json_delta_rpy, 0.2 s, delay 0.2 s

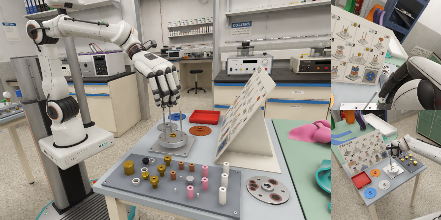R 618 173 180, 14 12 -98, 98 -14 12, 7, tips 21 52 176, 29 83 179, 6 78 176, -18 76 173, -40 79 155. Base. Camera 1050 -327 373, -64 70 -33, 75 65 -7

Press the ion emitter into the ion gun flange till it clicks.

{"arm": {"position": {"x": -1.1, "y": 0.6, "z": -9.2}, "grip": 0.00}}
